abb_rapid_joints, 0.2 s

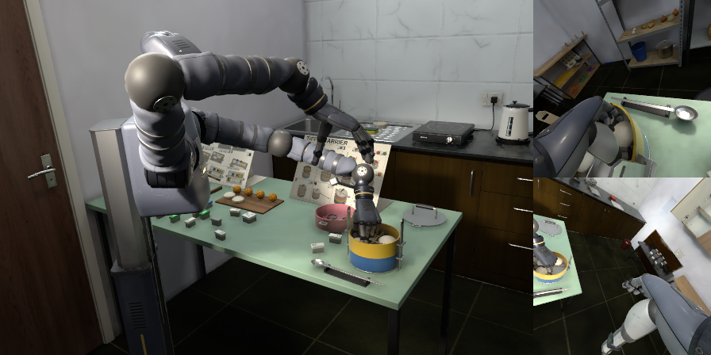R joints -6 130 26 121 105 -56 50, 463 -270 464, 0 0 -100, 100 0 0, 96, tips 15 -12 123, 21 106 124, 4 106 125, -13 107 122, -28 104 102. L joints 70 15 -89 48 118 -63 -65, 587 33 82, -18 -1 -98, -4 100 0, 30, tips 15 -15 124, 15 -76 125, 6 -43 69, -10 -41 62, -22 -40 56. Torso joints 769. Base. Camera 246 -1203 764, 5 94 -33, 100 -7 -7
T_ROB_R: MoveAbsJ [-6.2,130.1,25.9,121.1,104.8,-55.9,50.1], vmax, fine, tool0;
T_ROB_R: g_MoveTo 96.0;
T_ROB_R: Set_thumb [15.0,-12.0,123.1];
T_ROB_R: Set_index [21.1,105.7,124.2];
T_ROB_R: Set_middle [4.0,106.3,125.3];
T_ROB_R: Set_ring [-12.5,106.7,121.6];
T_ROB_R: Set_little [-28.1,104.4,102.2];
T_ROB_L: MoveAbsJ [70.3,14.8,-89.4,47.6,118.1,-63.1,-65.0], vmax, fine, tool0;
T_ROB_L: g_MoveTo 29.7;
T_ROB_L: Set_thumb [14.5,-14.9,124.2];
T_ROB_L: Set_index [14.7,-75.7,125.1];
T_ROB_L: Set_middle [6.4,-43.4,69.2];
T_ROB_L: Set_ring [-10.3,-41.1,61.5];
T_ROB_L: Set_little [-21.8,-40.2,55.5];
Set_torso [769.3];
Set_base [0.0,0.0,0.0];

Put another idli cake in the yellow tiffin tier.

T_ROB_L: MoveAbsJ [69.9,14.5,-89.2,47.0,118.0,-62.9,-65.4], vmax, fine, tool0;
T_ROB_L: g_MoveTo 14.9;
T_ROB_L: Set_thumb [15.0,-18.1,124.1];
T_ROB_L: Set_index [15.0,-72.1,124.7];
T_ROB_L: Set_middle [6.3,-43.5,69.1];
T_ROB_L: Set_ring [-10.5,-41.3,61.7];
T_ROB_L: Set_little [-21.4,-40.2,55.4];
